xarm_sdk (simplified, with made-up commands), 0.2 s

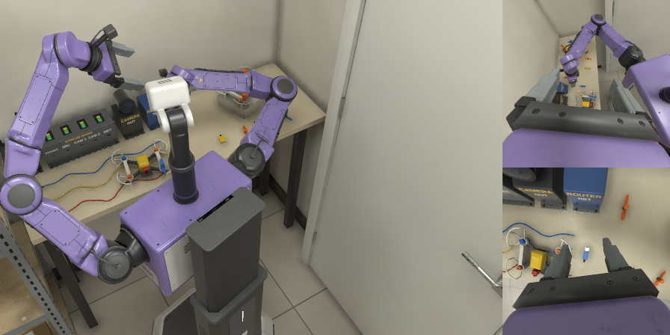R 452 -257 133, 35 1 -94, 4 -100 0, 60. L 306 -62 512, -6 -78 -63, -86 36 -37, 94. Base. Camera -637 470 1318, 46 -48 -75, -71 -71 2
right.set_servo_cartesian([451.6, -256.7, 132.6, -180.0, -20.3, 2.2])
right.set_gripper_position(541)
left.set_servo_cartesian([305.7, -62.2, 512.0, -149.6, -43.6, -134.8])
left.set_gripper_position(850)
base.move(0.0, 0.0, 0.0)

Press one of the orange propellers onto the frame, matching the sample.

right.set_servo_cartesian([495.1, -316.8, 142.4, -180.3, -29.7, -6.7])
left.set_servo_cartesian([305.7, -62.4, 511.9, -149.7, -43.5, -134.8])
